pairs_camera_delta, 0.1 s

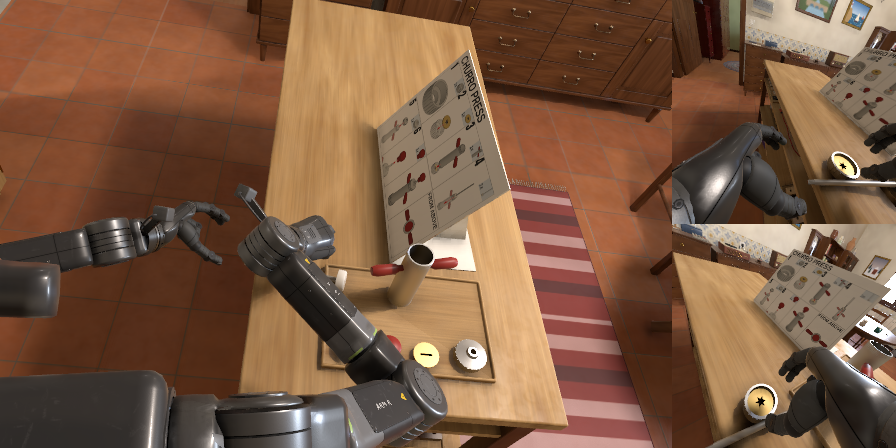R -67 40 1001, -23 33 92, 82 -44 36, 55, tips 15 9 125, 24 80 125, 6 78 125, -10 41 66, -21 39 60. L -227 28 1009, 65 45 62, 4 79 -61, 82, tips 15 2 124, 23 -95 126, 6 -95 125, -10 -40 66, -21 -39 60. Base. Camera 888, 17 -61 -78

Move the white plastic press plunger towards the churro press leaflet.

R: position x=+3 y=+6 z=-4 rotation rx=-5.1 ry=-0.9 rz=-12.0 grip=-17 thumb thumb_x=+0 thumb_y=+10 thumb_z=+0 index index_x=+0 index_y=-8 index_z=+0 middle middle_x=+0 middle_y=-8 middle_z=+0 ring ring_x=+0 ring_y=+0 ring_z=+0 little little_x=+0 little_y=+0 little_z=+0 | L: position x=+0 y=+0 z=+1 rotation rx=+0.0 ry=-0.1 rz=+0.0 grip=+1 thumb thumb_x=+0 thumb_y=+1 thumb_z=+0 index index_x=+0 index_y=+0 index_z=+0 middle middle_x=+0 middle_y=+0 middle_z=+0 ring ring_x=+0 ring_y=+0 ring_z=+0 little little_x=+0 little_y=+0 little_z=+0
